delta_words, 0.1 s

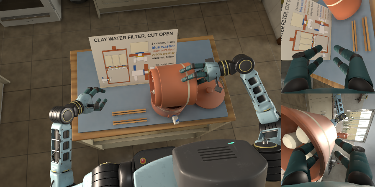R 174 783 334, -95 28 -13, -28 -96 -4, 34, tips 18 -25 132, 19 25 131, -19 25 131, -19 -25 131. L -187 919 299, 51 66 55, 12 58 -80, 27, tips 19 22 131, 19 -22 131, -19 -22 131, -19 22 131. Base. Camera 1941, 0 95 32, 100 0 0

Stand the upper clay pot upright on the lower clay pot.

R left 10 near 1 tipaway 0 open 1t500500500i500500500m500500500r500499500 L right 0 open 1t500500500i500500500m500500500r500500500 B500500500
